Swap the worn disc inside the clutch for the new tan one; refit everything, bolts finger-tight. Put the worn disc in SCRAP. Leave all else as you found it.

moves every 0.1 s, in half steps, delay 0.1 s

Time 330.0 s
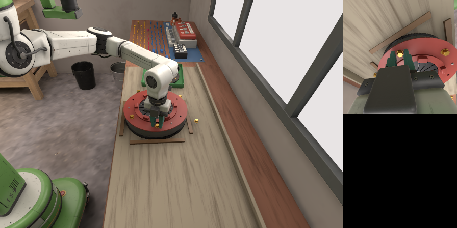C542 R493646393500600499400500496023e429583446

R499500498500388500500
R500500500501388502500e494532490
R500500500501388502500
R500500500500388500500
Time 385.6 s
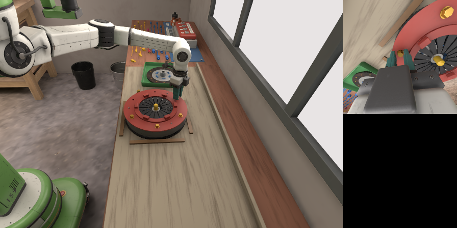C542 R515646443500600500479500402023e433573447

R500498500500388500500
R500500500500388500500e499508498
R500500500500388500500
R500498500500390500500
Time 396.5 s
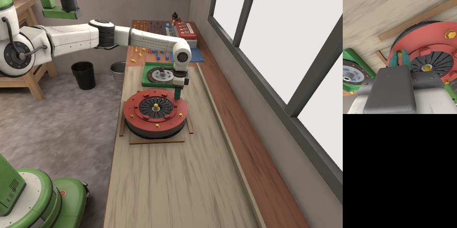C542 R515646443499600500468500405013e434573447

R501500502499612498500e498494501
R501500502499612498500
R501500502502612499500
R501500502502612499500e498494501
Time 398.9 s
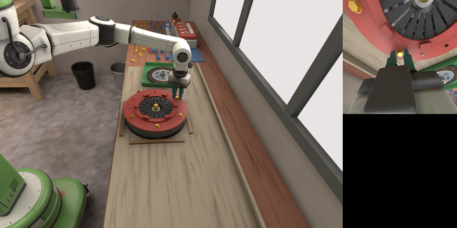C542 R515646443500600500400500509023e434571447

R500500500500392500500e497502500
R500500500500392500500
R500498500500390500500
R500500500500390500500e502506499
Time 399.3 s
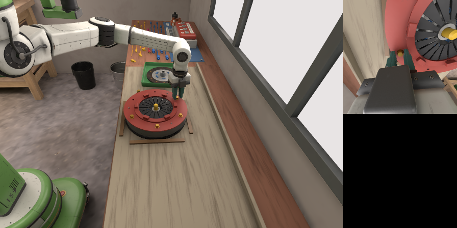C542 R515646443500600500423500436023e434572447

R500500500500392500500
R500500500500392500500
R499500498500390500500e500502500
R499498498500390500500
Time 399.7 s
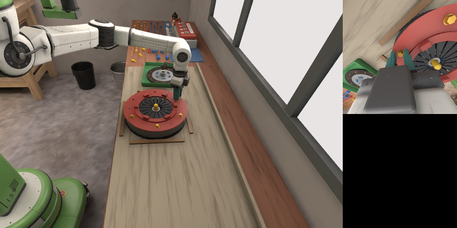C542 R515646443500600500481500402023e434573447

R500498500500398500500
R500500500500436500500
R500500500500474500500
hold
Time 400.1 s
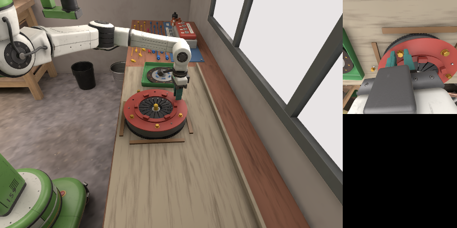C542 R515646443500600500529500404023e433575447

hold
R500498500500502500484
hold
hold
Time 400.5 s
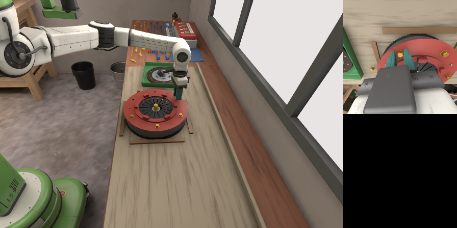C542 R515646443500600500529500404023e433574447

hold
hold
hold
hold
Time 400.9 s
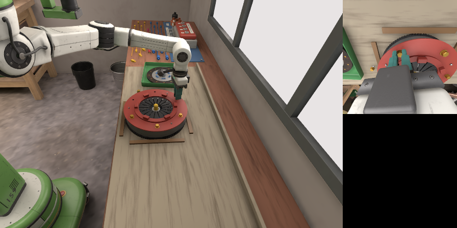C542 R515646443500600500529500404013e433575447

hold
R498500501500506500500
R498500501500540500500
R498500501500578500500e501490502
R498500501500598500500
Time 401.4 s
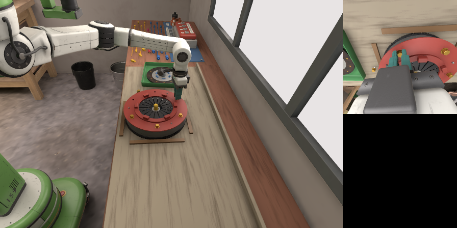C542 R515646443500600500510500401013e434574447

R498500501500602500500
R498500501500602500500e501492502
R498500501500602500500
R498500501502602499500
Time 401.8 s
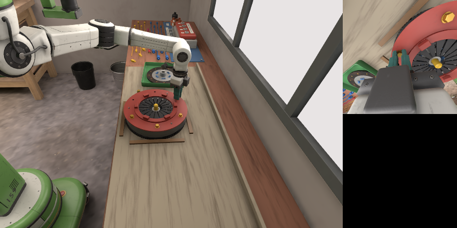C542 R515646443500600499442500419013e434572447

R500500503502602499500
R500500503500602500500e503492500
R500500503500602500500
R500500503502604499500
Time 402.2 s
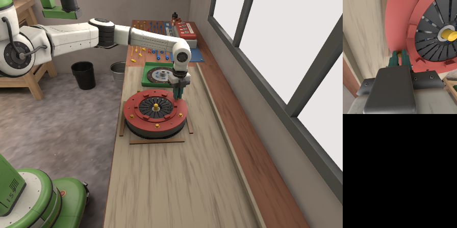C542 R515646443500600499401500487013e434572447

R500500503502604499500e501492502
R500500503502602499500
R500500503502598499500
R501500502502576499500
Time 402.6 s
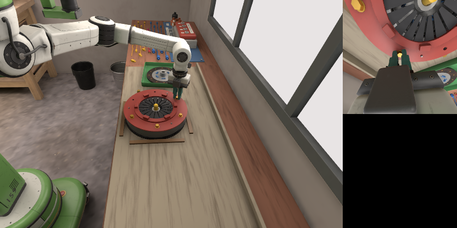C542 R515646443500600500413500549013e434571447

R503500503502550499500
R503500503502536499500
R503500503502532499500e503494500
R503500503502522499500
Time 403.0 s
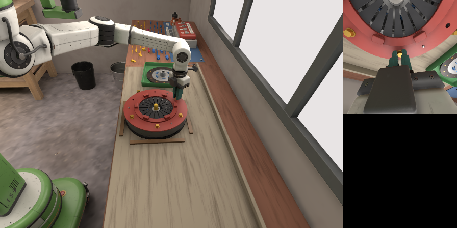C542 R515646443500600500438500578013e434571447

hold
hold
R500500500500500500500
hold
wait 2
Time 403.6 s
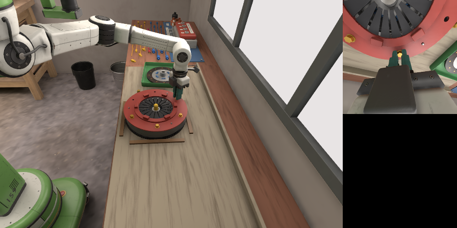C542 R515646443499600500441500580013e434570447

R500500500500500500511
hold
hold
hold
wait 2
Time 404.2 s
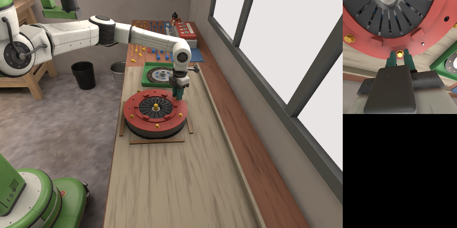C542 R515646443499600500441500580024e434570447

hold
R500494500502484499500
R501486502502460499500
R498482504500430500500
R497482505500406500500e493492504
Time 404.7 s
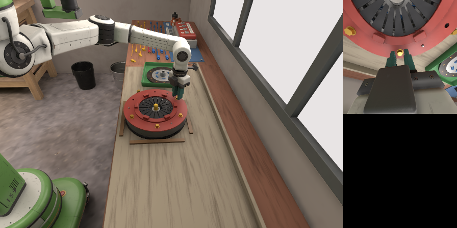C542 R515644443500600500421500562024e434570447

R489484509500394500500e490490506
R485482513500390500500e481492508
R474488522500388500500e475498511
R465492530500388500500e465496514
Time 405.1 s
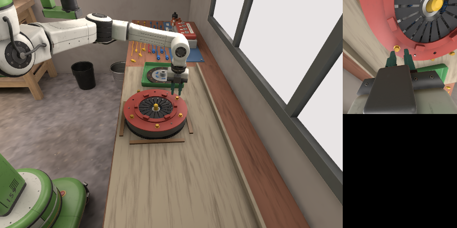C542 R512641446500600500401500488024e430569449

R458496538500388500500
R454498541500388500500
R451500544500388500500e451504513
R449500545500390500500e452502512
